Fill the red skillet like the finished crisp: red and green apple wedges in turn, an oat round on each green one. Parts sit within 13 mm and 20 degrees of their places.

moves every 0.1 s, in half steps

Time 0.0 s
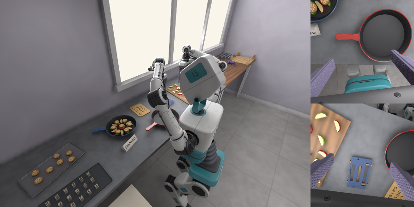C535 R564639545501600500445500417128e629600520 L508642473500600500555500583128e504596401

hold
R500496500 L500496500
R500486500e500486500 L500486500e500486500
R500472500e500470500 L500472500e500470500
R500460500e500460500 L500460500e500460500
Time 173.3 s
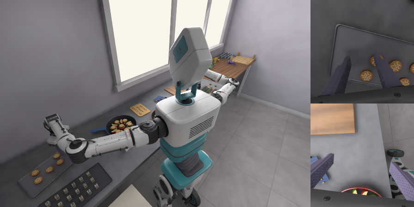C535 R587673533500600500543500410128e647625493 L354695394491600501489500401052e419627346

L424508451
L448512467
L469514482e494496517
L485510495
L496502500499498503500
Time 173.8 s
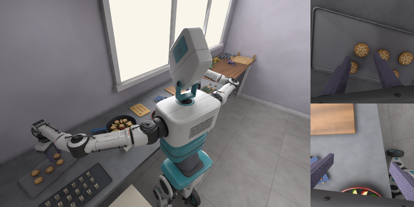C535 R587673533500600500543500410128e647625493 L343698387490599501489500401052e417627353

hold
hold
L501514502
L501528502
L501542502
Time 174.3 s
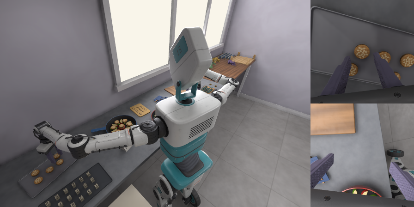C535 R587673533500600500543500410128e647625493 L344702387489599500489499401052e417628352

L500550500
L498544501
L499530503
L500520500
L500514500
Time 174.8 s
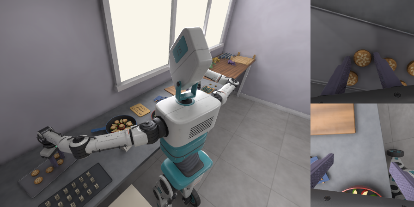C535 R587673533500600500543500410128e647625493 L344712387489599500489499401052e417631354

L500508500
L500504500
hold
hold
L500500500500500500497
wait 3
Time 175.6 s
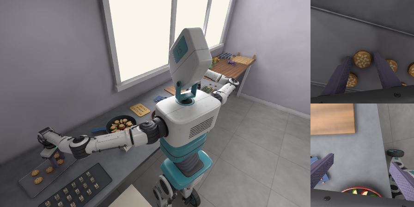C535 R587673533500600500543500410128e647625493 L344713387489599500489499401052e417632354

hold
L500498500500500500497
hold
L500500500500500500497
hold
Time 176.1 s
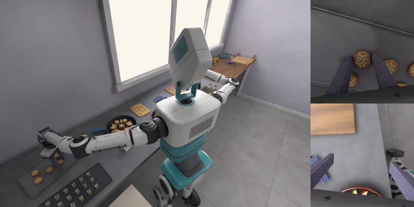C535 R587673533500600500543500410128e647625493 L344712387489599500489499401043e417632354

L500500500500500500497
hold
L500500500500500500497
hold
L500500500500500500497
L500500500500500500497
L500500500500500500497
L500498500500500500497
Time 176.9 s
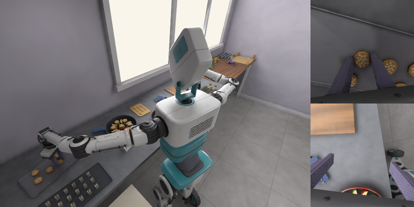C535 R587673533500600500543500410128e647625493 L344712387489599500489499401038e417632354

L500492500500500500497
L500482500500500500497
L500468500500500500497
L500456500
L500450500500500500497
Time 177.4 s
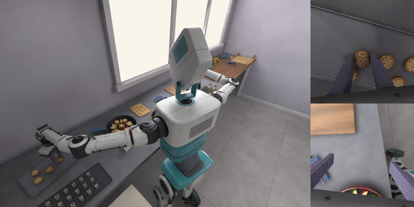C535 R587673533500600500543500410128e647625493 L344706387489599500489499401036e417630353

L500456500
L500474500500500500497
hold
L500500500500500500497
hold
L502500499
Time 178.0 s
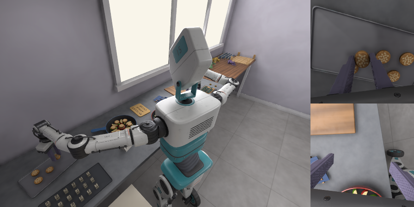C535 R587673533500600500543500410128e647625493 L344699387489599501489499401034e417628352

L508492503500502500497
L520482511
L543480526500504500500
L566484540500508500500
L588490551499510498497
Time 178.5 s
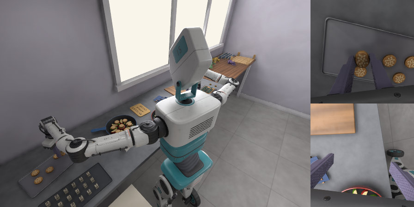C535 R587673533500600500543500410128e647625493 L353696393489599501485499401033e419627346

L601496558501510497500
L607498562501512497500
L610500563501516497500
L611502565499518498500
L611502565499520498500
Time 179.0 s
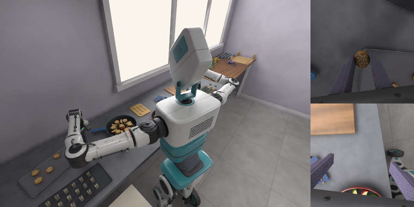C535 R587673533500600500543500410128e647625493 L382695410489599502472499404033e421627341

L611500565501522497500e490496519
L611500565501524497500e488496529
L611500565501526497500e484498539
L610502563499528498500
L608500564499528498500
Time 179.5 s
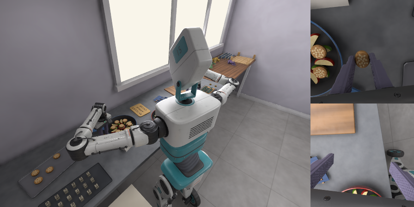C535 R587673533500600500543500410128e647625493 L412695429490599505450499413033e418627350

L608500564501528497500
L608500564501528497500
L608500564499528498500e494498595
L608500564500528500500
L610500563502526499500
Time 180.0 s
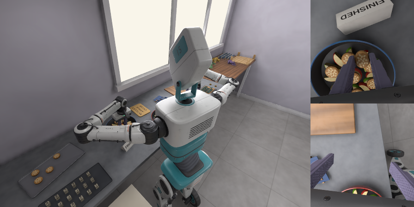C535 R586673533500600500543500410128e647625493 L443695447492599507429499430033e415627375

L610500563501526497500
L608500564501528497500
L608500564502526499500
L608500564500526500500e547496610
L608500564500524500500
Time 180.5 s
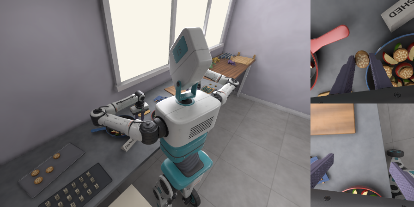C535 R587673533500600500543500410128e647625493 L473695465494599508413499450033e424628407

L608500564502522499500
L610500563501518497500
L610500563501516497500
L610500563502516499500
L607502562502514499500
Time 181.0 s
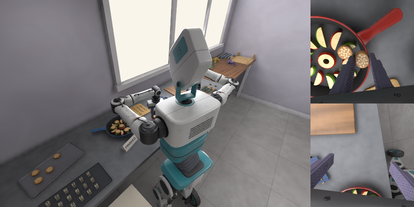C535 R587673533500600500543500410128e647625493 L503695483496600509406499467033e446629433

L600512559502510499500e592502555
L588522553504508498500e587506544
L563536539e563516526
L536544524502502499500
L513540512502502499500
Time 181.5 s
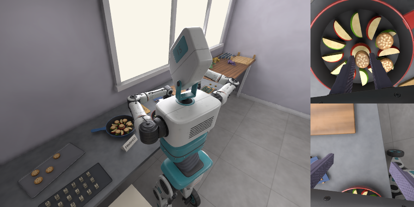C535 R587673533500600500543500410128e647625493 L524702496496600509404499473033e467632444

L503532503
L498522501
L498516501500500500514
hold
hold
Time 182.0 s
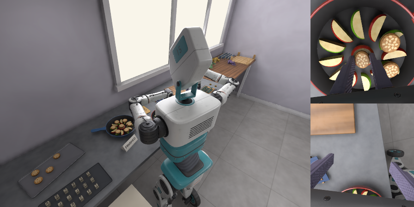C535 R587673533500600500543500410128e647625493 L524708496497599510404499473033e467635444

hold
hold
hold
hold
hold
L500486500
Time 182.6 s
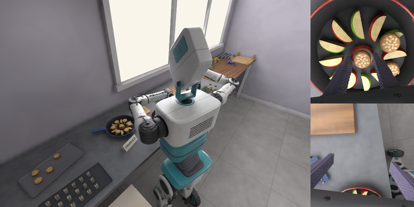C535 R587673533500600500543500410128e647625493 L524708496497599510404499473047e467635444

L497470499
L487456495500498500500
L471448488500498500505
L444456473502496499500
L416470459502494499500
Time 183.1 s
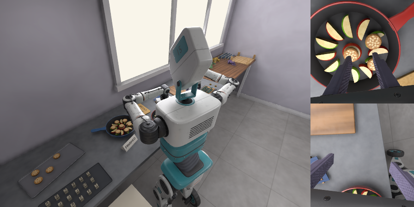C535 R587673533500600500543500410128e647625493 L515696491497599511404500471047e459630441

L395484450500492500500e405486446
L387494445501488502500
L384500444501486502500
L384502444498486501500
L382502442501482502500
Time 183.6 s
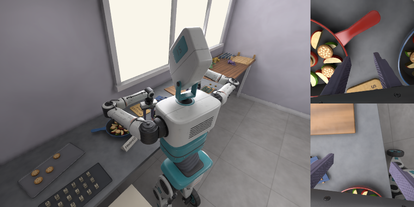C535 R587673533500600500543500410128e647625493 L484695476495599512409500459052e433629421

L382500442501480502500
L384500444501478502500
L385502445501476502500e451490397
L384502444502474504500
L384498444502474504500
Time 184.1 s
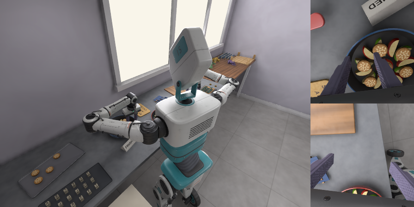C535 R587673533500600500543500410128e647625493 L451695460490599513420500440052e418628391

L384498444502474504500
L384500444502474504500
L385500445502474504500
L385500445502474504500
L384500444502474506500
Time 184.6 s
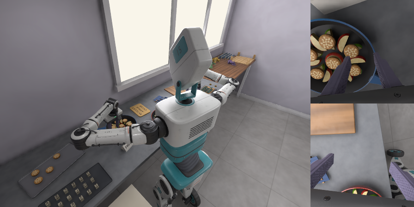C535 R587673533500600500543500410128e647625493 L419695443485598512438500422052e416628363

L384500444502474506500
L384500444502474504500
L384500444502472504500
L384500444502474506500e508494462
L385500445502476506500e507492474
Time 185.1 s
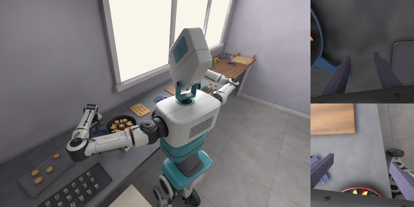C535 R587673533500600500543500410128e647625493 L387695427478597509460500409052e419627348

L384498444502478504500
L384498444500480504500
L386500443500482504500
L385500445502486504500
L386500447500488504500
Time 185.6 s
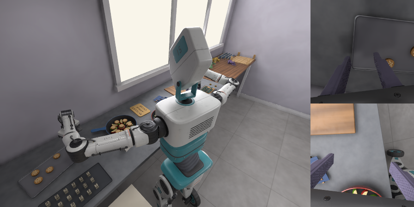C535 R587673533500600500543500410128e647625493 L354694410475597506476500403052e419627347

L388502448500488504500
L399504455502492504500
L418508462499494503500e490500549
L443512476499496503500e492500544
L465512488
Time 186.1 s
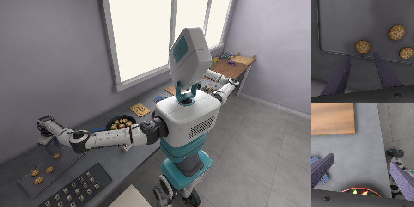C535 R587673533500600500543500410128e647625493 L332697399474596505483500402052e416628359

L484508498
hold
L501500502
hold
L500504500
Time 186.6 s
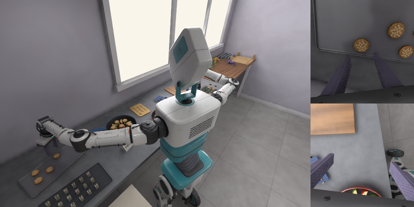C535 R587673533500600500543500410128e647625493 L331697399473596505482500402052e416629361

L500514500
L501528502
L501542502
L500548500
L500542500
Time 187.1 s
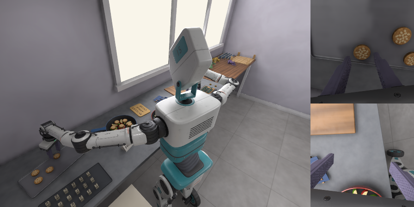C535 R586673533500600500543500410128e647625493 L331707399473596504482500402052e416632362

L500532500
L500520500
L500514500
L500508500
hold
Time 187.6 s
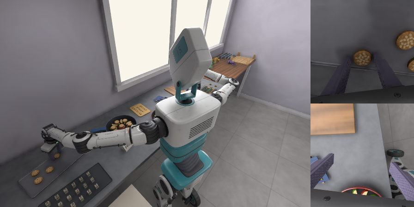C535 R587673533500600500543500410128e647625493 L331712399473596505482500402052e416634363

L500500500
L500500500500498500497
hold
hold
hold
L500500500500500500497
